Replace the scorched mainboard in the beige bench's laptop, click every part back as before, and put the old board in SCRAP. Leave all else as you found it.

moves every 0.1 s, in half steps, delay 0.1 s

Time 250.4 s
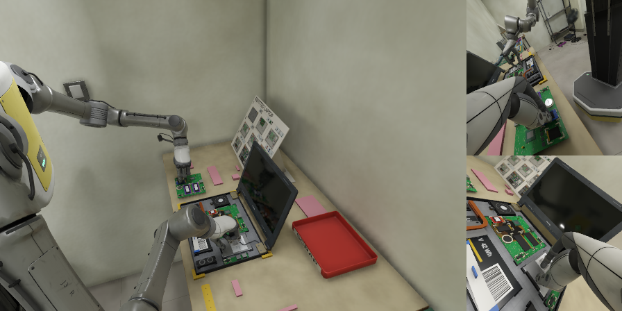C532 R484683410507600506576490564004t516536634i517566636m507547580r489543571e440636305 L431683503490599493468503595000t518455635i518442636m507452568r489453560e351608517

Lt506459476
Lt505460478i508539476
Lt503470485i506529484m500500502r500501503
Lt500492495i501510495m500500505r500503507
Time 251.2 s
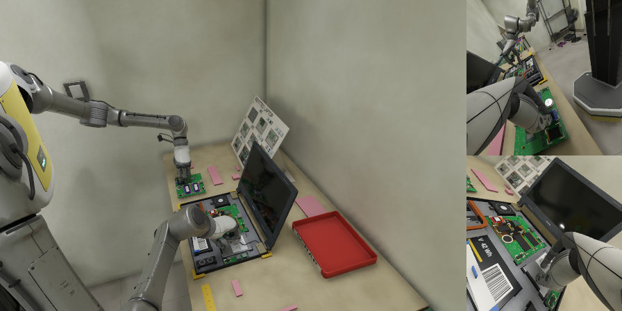C532 R484683410507600506576490564004t516536634i517566636m507547580r489543571e440636305 L431683503490599493468503595000t517461634i517439635m507454577r489456568e351608517

Lt500501500i500499500m500500502
Lt500499500
L500492500
L499484497
L503476488
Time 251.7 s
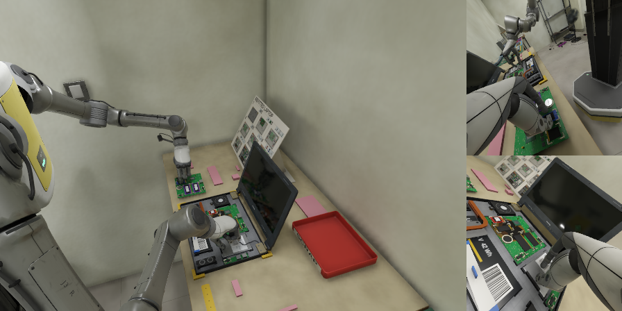C532 R484683410507600506576490564004t516536634i517566636m507547580r489543571e440636305 L431682503490599493468503595005t516465634i517434635m507453580r489457571e351607518

L506474478
L507478475
L507482475
Rt498491503
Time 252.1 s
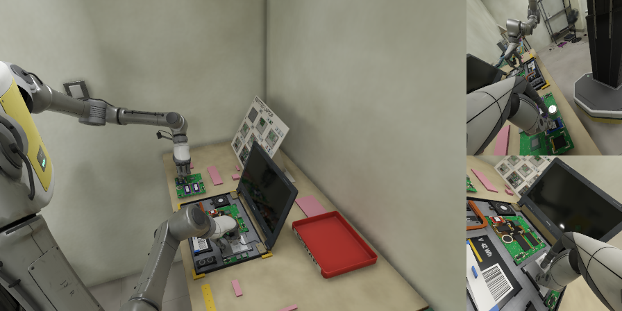C532 R484683410507600506576490564004t516536634i517566636m507547580r489543571e440636305 L432678499490599493468503595005t516465634i517434635m507453580r489457571e350606518

L503496495
hold
hold
L511490485t501498500i500501500
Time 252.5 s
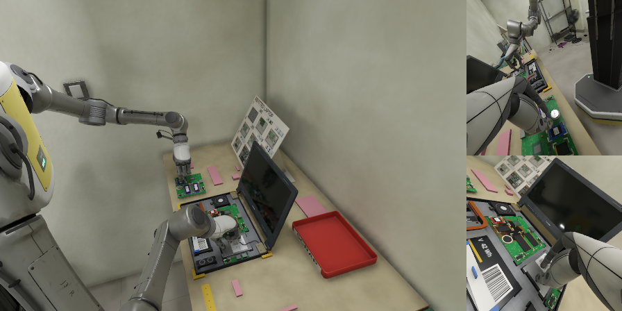C532 R484683410507600507576490564004t516536635i517566636m507547580r489543571e440636305 L433677498490599493468503595005t516465634i517434635m507453580r489457571e350606518

Rt499491501 L523482469
L542486447501500498500t501490497i501509497m500500498r500500499
L557496429t500499500i500501500m500500499r500500501
L566498418t500498500i500501500r499500500
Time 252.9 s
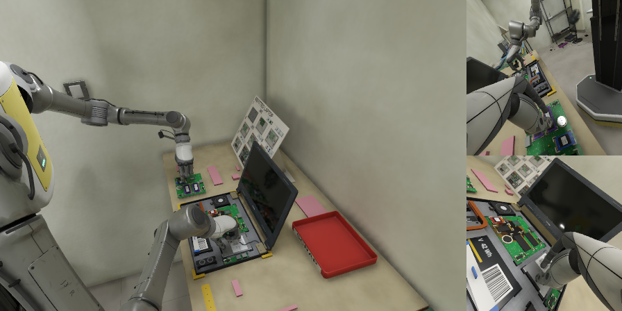C532 R484683410507600506576490564004t516536635i517566636m507547580r489543571e440636305 L439675490490599493467503595000t517459633i518440634m507453579r489457571e357609516

Rt498490501 L567498416501500498500t501490497i502509497m500500498r500500498
L567498416t500502501i500498501m500500501r501500500
L568498415501498498500t500498499i500501500m500500501r501500500
L567498416502498496500t499506502i499496502m500500502r500500501
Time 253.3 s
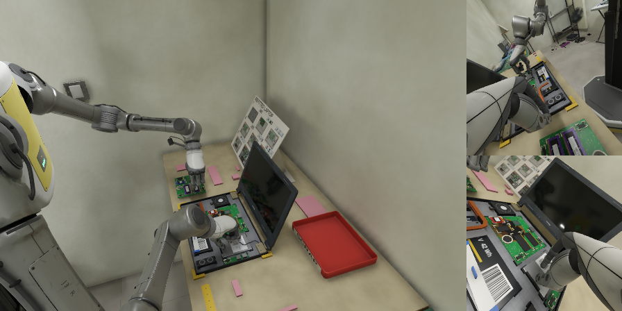C532 R484683410507600506576490564005t516536634i517566636m507547580r489543571e440636305 L454674472491599493468503595000t517457633i518440634m507453579r490457571e370613508

L566500418i499498501
L561506425t499504501
L552514436
L532526460499498497500
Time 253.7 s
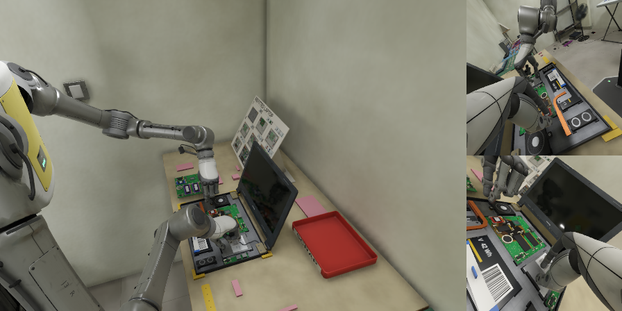C532 R484683410507600507576490564005t516536634i517566636m507547580r489543571e440636305 L467675456491599494467503594000t517461635i517438636m507453580r489457571e383615499

L512532483
L501522498
L498508499
hold
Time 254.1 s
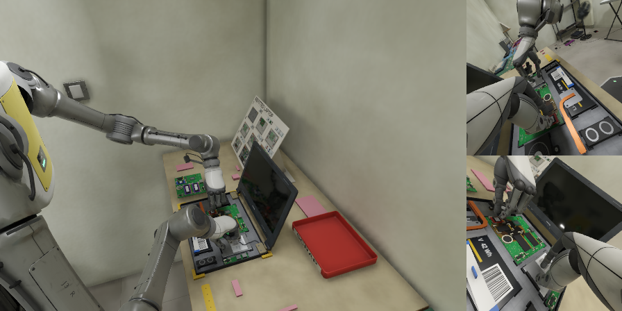C532 R484683410507600507576490564005t516536634i517566636m507547580r489543571e440636305 L470680452492599493466504594000t516462634i517438636m507453580r489457571e385617496

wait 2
Rt498491502
L499500502
L498500504
hold
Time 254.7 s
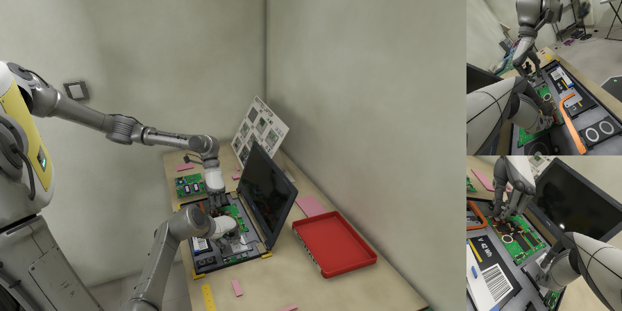C532 R484683410507600507576490564005t516536634i517566636m507547580r489543571e440636305 L470681452493600494466504594000t516462634i517438636m507453580r489457571e384617496

hold
hold
L498506499
L498512499
L498516499502500501500
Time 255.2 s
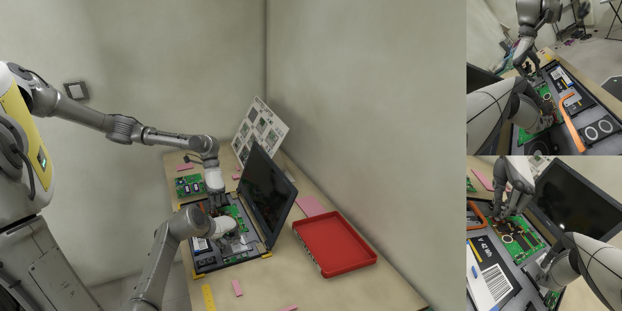C532 R484683410507600507576490564005t516536634i517566636m507547580r489543571e440636305 L470682452493600493466504594000t516462634i517438636m507453580r489457571e384618496

L498516499
hold
hold
hold
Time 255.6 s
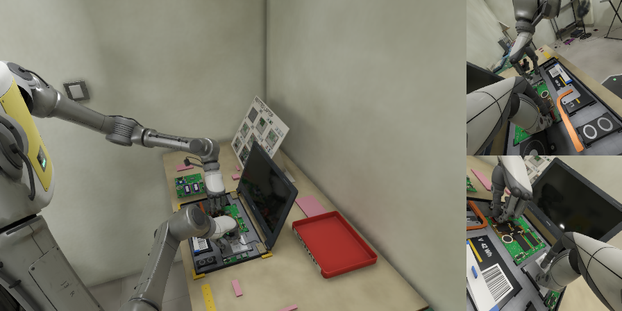C532 R484684410507600507576490564005t516536634i517566636m507547580r489543571e440636305 L470684452492600494466503594000t516462634i517438636m507453580r489457571e385618495

Rt499492502
Lt500498500i500502500
Lt501495500i501505500
Li501506500
Lt501494500i501506500
L500502500t500497499
